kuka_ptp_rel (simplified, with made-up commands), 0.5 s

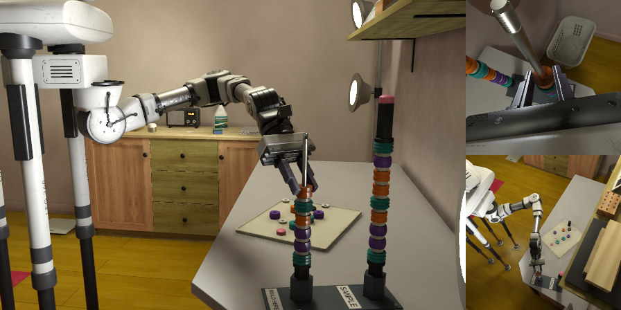R joints -35 103 89 113 92 39 -19, 728 -319 251, 31 -67 -67, -91 -42 0, 31. Torso joints 671. Base. Camera 583 -1172 499, 0 98 -21, 100 -1 -1

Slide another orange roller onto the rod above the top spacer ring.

PTP_REL {A1 -0.01, A2 -0.08, A3 0.12, A4 0.07, A5 0.21, A6 -0.11, A7 -0.10}
GRIP(49.0)
